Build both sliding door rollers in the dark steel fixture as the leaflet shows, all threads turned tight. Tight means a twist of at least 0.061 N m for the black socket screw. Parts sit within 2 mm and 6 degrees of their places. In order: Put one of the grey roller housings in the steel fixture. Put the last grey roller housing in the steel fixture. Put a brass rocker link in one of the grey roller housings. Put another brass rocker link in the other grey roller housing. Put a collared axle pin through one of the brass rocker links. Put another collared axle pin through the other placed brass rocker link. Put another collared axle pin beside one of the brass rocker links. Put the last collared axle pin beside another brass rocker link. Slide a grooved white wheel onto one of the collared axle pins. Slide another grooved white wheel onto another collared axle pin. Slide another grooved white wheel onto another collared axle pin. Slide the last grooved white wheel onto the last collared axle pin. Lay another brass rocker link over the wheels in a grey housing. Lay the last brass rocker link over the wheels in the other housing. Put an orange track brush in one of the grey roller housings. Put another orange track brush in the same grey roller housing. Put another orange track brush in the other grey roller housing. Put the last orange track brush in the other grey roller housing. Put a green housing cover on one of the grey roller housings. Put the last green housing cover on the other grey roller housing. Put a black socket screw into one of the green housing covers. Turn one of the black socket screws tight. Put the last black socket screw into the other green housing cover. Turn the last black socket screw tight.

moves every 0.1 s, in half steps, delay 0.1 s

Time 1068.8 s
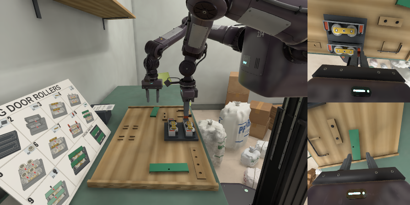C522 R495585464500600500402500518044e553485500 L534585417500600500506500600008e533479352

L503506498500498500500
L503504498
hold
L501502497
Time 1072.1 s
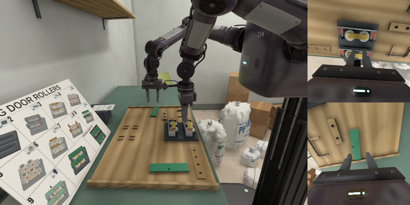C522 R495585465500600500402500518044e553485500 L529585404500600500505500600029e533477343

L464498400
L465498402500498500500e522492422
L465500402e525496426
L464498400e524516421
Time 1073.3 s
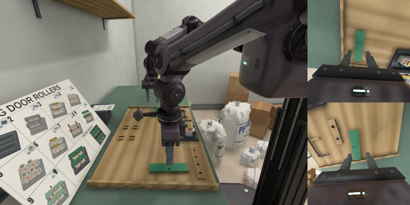C522 R495585464500600500402500518044e553485500 L508590350500600500502500600044e548486296

L502516499e492518503
Le495508503
hold
hold
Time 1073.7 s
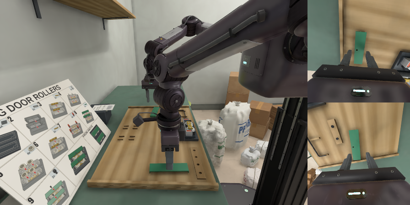C522 R495585464500600500402500518044e553485500 L508593350500600500502500600044e547489296

R503500501
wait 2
L503498501
hold
L503500501
L501512502
L501524502
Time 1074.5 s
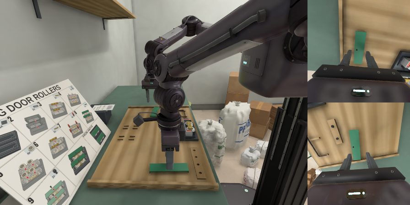C522 R495585464500600500402500518044e553485500 L508593350500600500502500600044e547489296

L503526501
L503522501
L503514501
hold
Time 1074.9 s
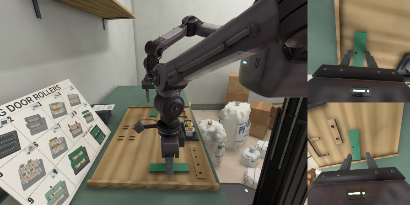C522 R495585464500600500402500518044e553485500 L508599350500600500502500600044e546492297

hold
L502498499500500500460
L502498499500500500460
L503498501500500500460
hold
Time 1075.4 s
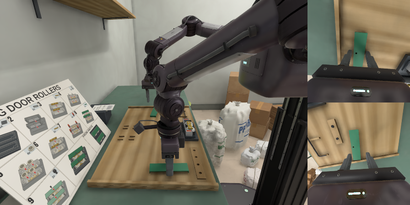C522 R495585464500600500402500518044e553485500 L508599350500600500502500600041e546492297

L501498502500500500466
hold
L502500499
hold
hold
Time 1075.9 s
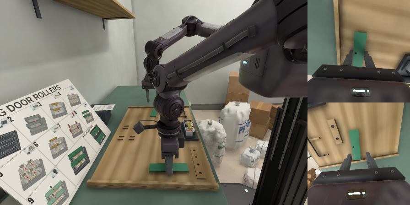C522 R495585464500600500402500518044e553485500 L508599350500600500502500600034e545492297

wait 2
L503480501
L502458503500498500500
L502436515498488501500
L506428532500474500500
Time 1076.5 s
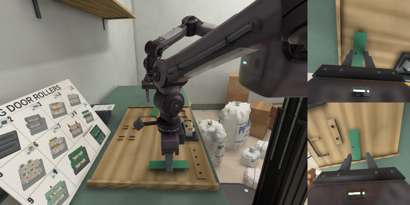C522 R495585464500600500402500518044e553485500 L508595350500600500501500600034e546491297

L505452561500452500500e477484538
L507484583500436500500e460494558
L505498591500430500500
L506498593500428500500
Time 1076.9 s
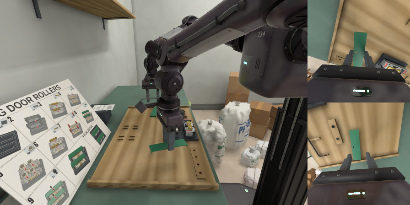C522 R495585464500600500402500518044e553485500 L509585363500600500467500595034e543487303

L508498592500428500500e461510574
L508498589501428502500e469496578
L508500589501428502500e473502578
L507500587500428500500e477506580
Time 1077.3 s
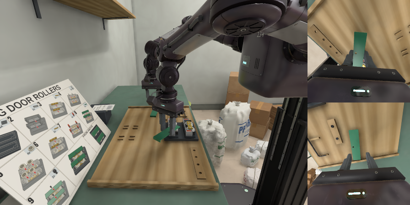C522 R495585464500600500402500518044e553485500 L510585383500600500422500563034e534488319

L507498583502430499500e484500581
L506498574503438501500e488506568
L505506549501460502500
L505512523500480500500
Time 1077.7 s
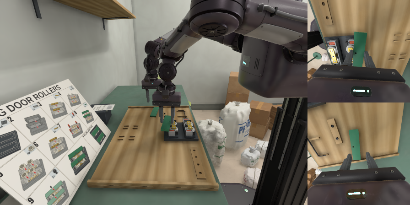C522 R495585465500600500402500518044e553485500 L511585402500600500401500516034e530489336

L501508506500490500500
L502502499
hold
hold
